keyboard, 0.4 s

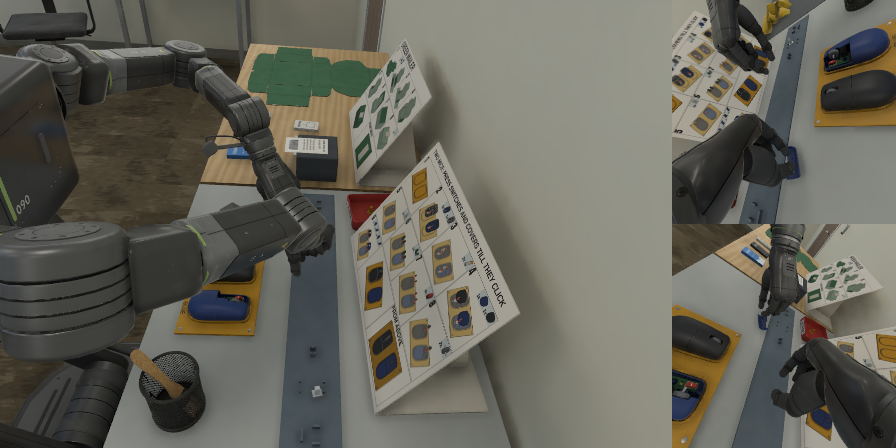R -23 590 571, 0 100 1, 19 -1 98, 11, tips 15 28 124, 15 65 125, 6 44 75, -10 40 66, -21 39 60. L -88 635 755, 4 100 9, -62 -5 78, 2, tips 14 -34 125, 16 -59 125, 7 -43 74, -10 -40 66, -21 -39 59. Base. Camera 1493, 5 65 76, 100 -7 0

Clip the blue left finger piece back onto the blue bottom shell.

L> d4 r1 w6 k8 e5 j12
